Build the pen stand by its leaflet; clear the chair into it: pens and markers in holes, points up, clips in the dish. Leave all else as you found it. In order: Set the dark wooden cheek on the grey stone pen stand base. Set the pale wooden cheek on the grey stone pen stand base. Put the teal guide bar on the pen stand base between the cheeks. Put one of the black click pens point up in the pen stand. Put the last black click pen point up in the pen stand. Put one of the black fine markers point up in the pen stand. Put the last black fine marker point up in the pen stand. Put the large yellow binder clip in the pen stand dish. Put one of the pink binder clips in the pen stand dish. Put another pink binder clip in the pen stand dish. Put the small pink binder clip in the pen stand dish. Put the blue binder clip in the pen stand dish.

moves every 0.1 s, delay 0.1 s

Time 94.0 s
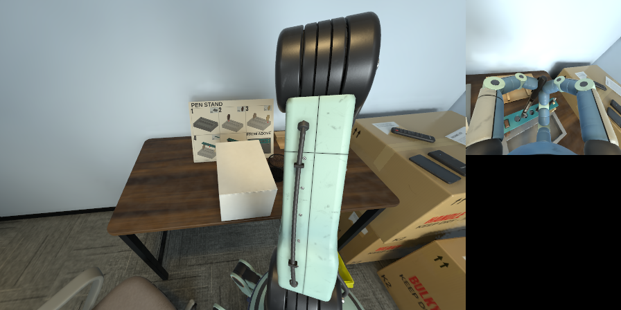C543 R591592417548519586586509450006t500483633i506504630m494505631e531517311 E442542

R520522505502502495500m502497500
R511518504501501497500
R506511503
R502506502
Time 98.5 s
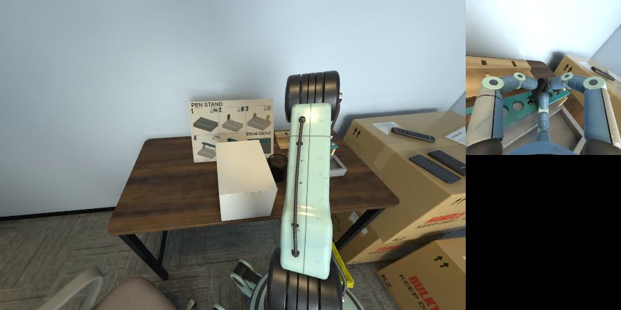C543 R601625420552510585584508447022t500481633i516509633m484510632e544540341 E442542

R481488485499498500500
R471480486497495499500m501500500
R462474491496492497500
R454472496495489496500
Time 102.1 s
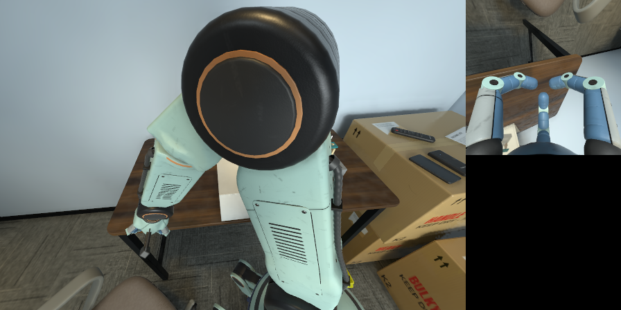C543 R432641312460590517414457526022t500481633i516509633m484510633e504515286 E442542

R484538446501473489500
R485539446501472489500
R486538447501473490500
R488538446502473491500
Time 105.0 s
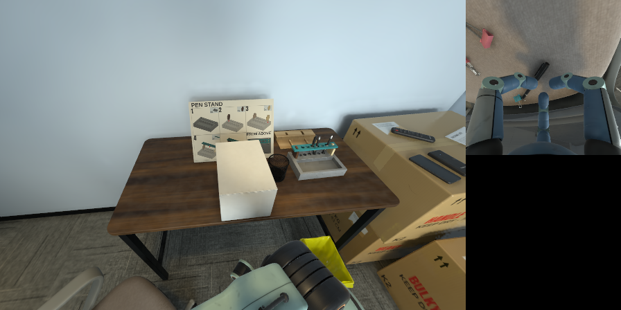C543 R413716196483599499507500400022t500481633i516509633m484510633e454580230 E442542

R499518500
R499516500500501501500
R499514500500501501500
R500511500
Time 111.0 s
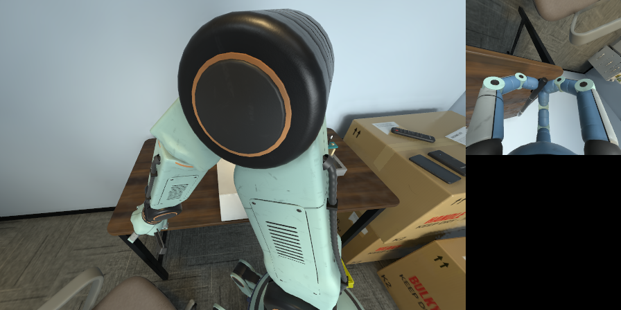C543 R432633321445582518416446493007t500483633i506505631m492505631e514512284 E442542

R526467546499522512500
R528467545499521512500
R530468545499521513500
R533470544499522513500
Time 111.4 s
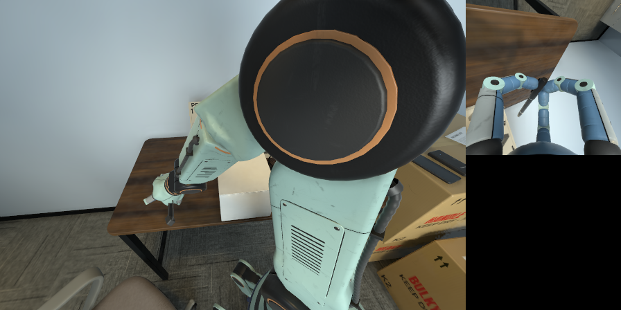C543 R442621339440573533428433516008t500483633i506504632m492505631e522510279 E442542

R536471544499523513500
R537473542499522513500
R539475540499522514500
R542477540498523515500
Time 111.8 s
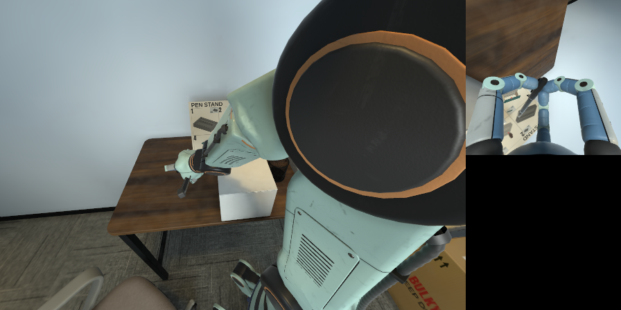C543 R457608358440562550451421538008t500483633i506504632m492505631e525509272 E442542

R545479539498523515500
R547482538498523515500
R549483537498523516500
R549485534498522516500
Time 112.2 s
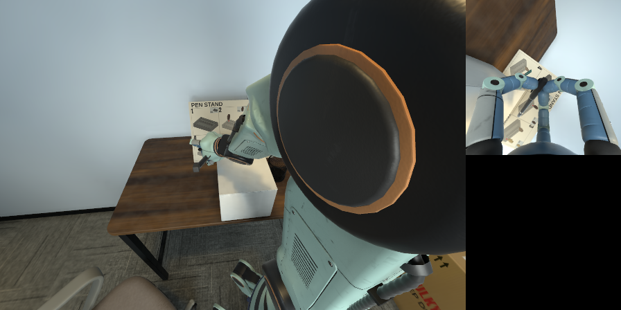C543 R476599376446551567485416552008t500483633i506504632m492505631e523509270 E442542

R552487533498522517500
R554488532498523518500
R553490529498522519500
R555492527499521520500
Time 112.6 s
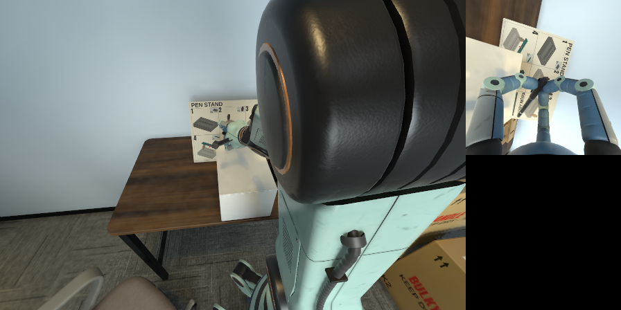C543 R498592390458542580524420555008t500483633i506504632m492505631e520510274 E442542

R557494526500520520500
R558495524500520521500
R558496522500520522500
R559498519501520522500
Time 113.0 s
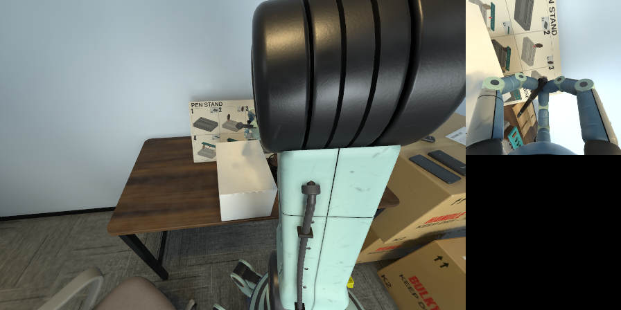C543 R526589403473532591566437541008t500483633i506505632m492505631e521511286 E442542

R559500517502519522500
R561502515503518523500t500509494m500495499
R561504513504517522500
R561506511505517522500
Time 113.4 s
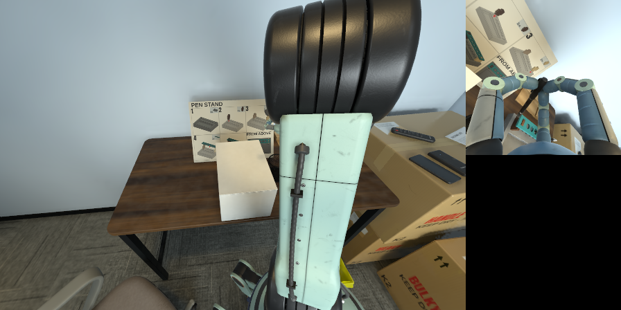C543 R549588409487524596589459522008t500483633i506505632m492505631e525512296 E442542

R557510509505516520500
R554513508505514519500
R546516507505512516500
R538519508504510512500
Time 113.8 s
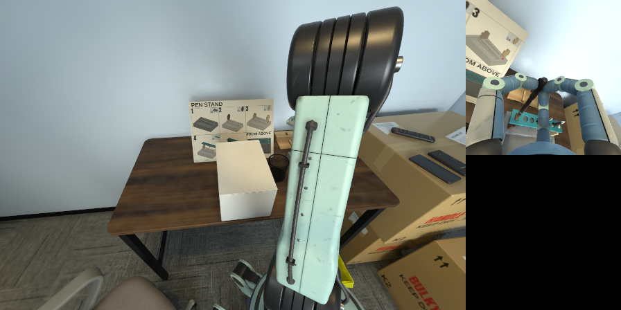C543 R574591413502516599599488500008t500483633i506505632m491505631e535516308 E442542

R526520508503507508500
R517519508502505505500
R509515506
R503510504
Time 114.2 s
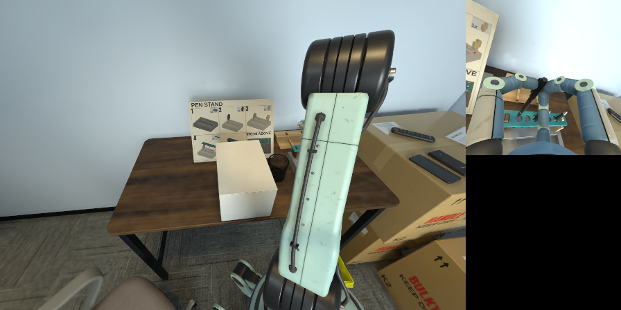C543 R587599417511513599599503489008t500483633i506505632m491505631e543522319 E442542

R501505502
hold
hold
hold
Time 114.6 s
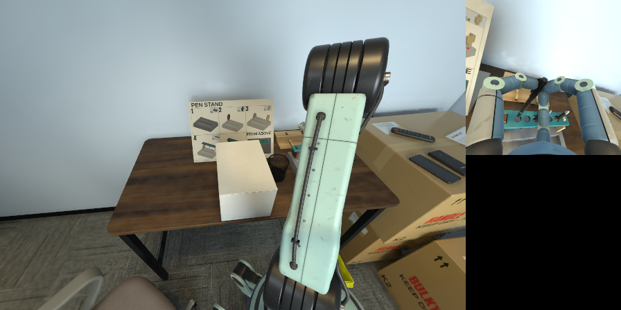C543 R588602418512512599599503488008t500483633i506505632m491505631e545523321 E442542

R500502500
R501504499
R501505499499500500500
R501505500
R502508502
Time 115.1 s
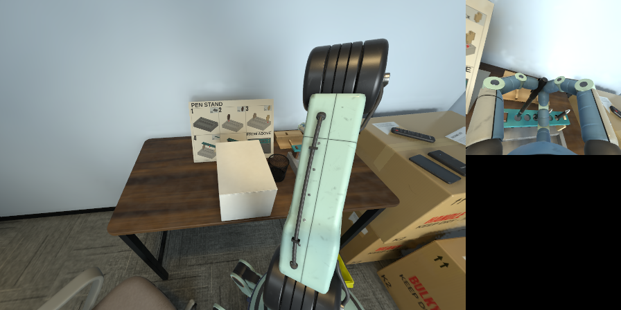C543 R588603418512513598599503488008t500483633i506505632m491505631e545524322 E442542

R502512504
R502514503
R500515501
R499519499
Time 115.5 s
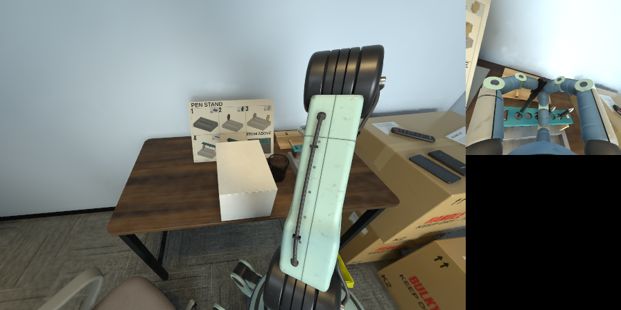C543 R589609419511513598599503488008t500483633i506505632m491505631e548527327 E442542

R499523499
R500523499
R500520500
R500518500
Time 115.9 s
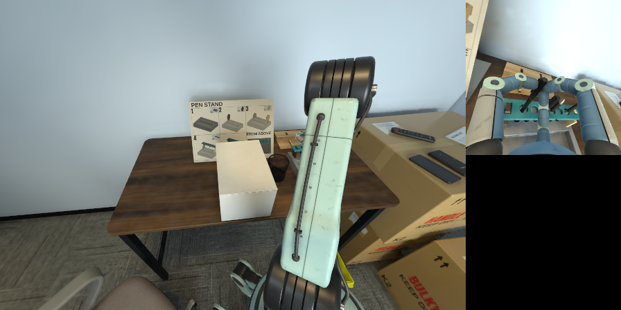C543 R589617419511513598599503488008t500483633i506505632m491505631e550532331 E442542

R500516500
R500512500
R500508500
R500505500
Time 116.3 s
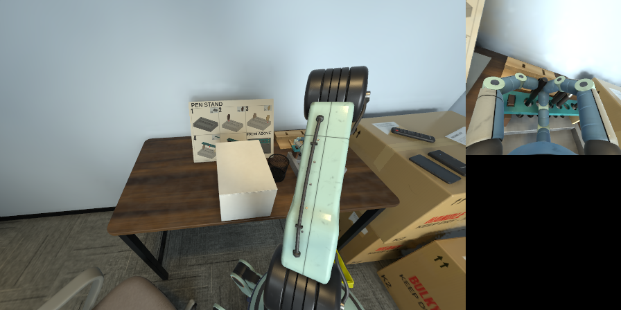C543 R589624419512513598599503488008t500483633i506505632m491505631e553536336 E442542

hold
hold
hold
Rt500504497i499497499m500498500
Rt500499500i499500500m501500500
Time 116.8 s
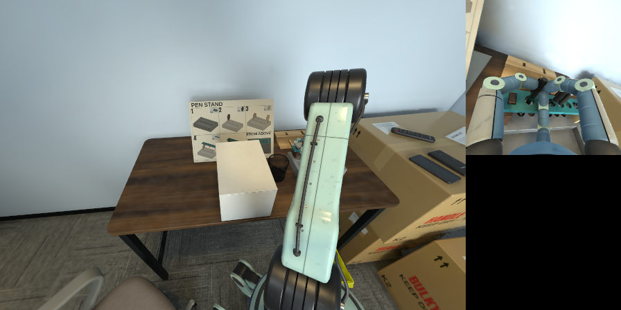C543 R589625419512513598599503488008t500483633i506505632m491505631e553537337 E442542

Rt500498500i502501500m498501500
Rt500496500i504502500m496502500
Rt500496500i505502500m495503500
hold
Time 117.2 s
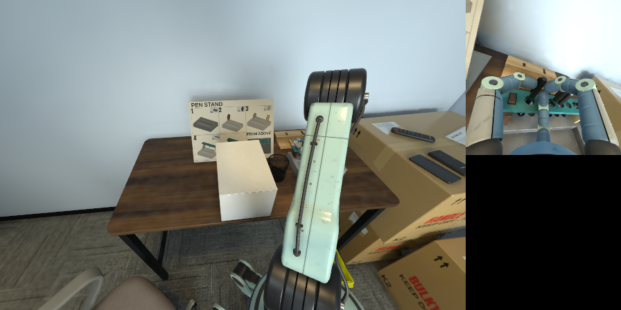C543 R589625419512513598599503488012t500480633i508506632m490506631e553537337 E442542

Rt500502500i506503501m496502501
Rt500503499
R499497494t500503499i504502500
R496493484500500499500
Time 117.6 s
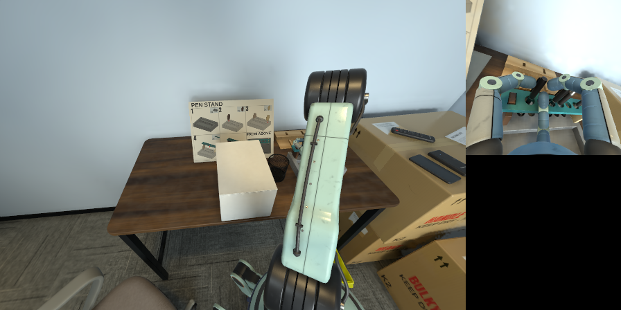C543 R589625419512513598599503488020t500480633i514509633m485509632e553537337 E442542

R488485479499499498500t500501500
R476477481498499497500i501500500
R463472488498498496500
R452471496497497495500m499500501
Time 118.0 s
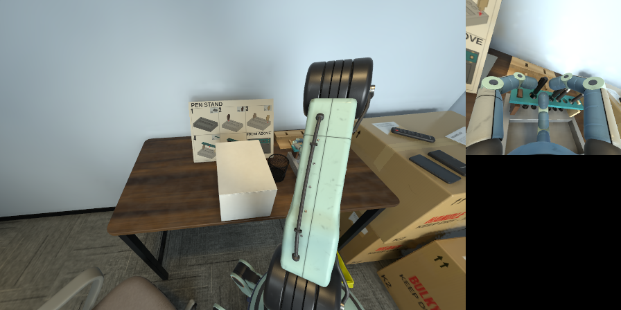C543 R583619411511514598599500489021t500481633i516509632m485509632e548530330 E442542

R446472500497497494500
R443473501497497495500
R442475499497496496500
R441476496497496498500
